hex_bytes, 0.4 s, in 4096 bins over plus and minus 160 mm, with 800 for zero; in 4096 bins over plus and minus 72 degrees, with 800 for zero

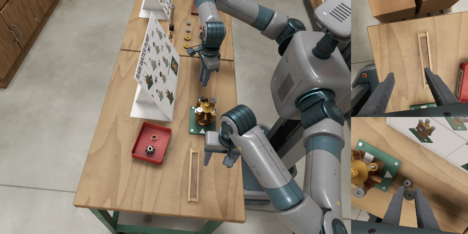R 169 812 738, 0 100 0, -27 0 96, 24. L 188 773 336, 0 100 0, -100 0 8, 67. Base. Camera 944, 5 83 55, 100 -6 0

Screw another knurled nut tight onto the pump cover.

9CF5096DD8027F85EBFFC8008008008008008007AA800800800
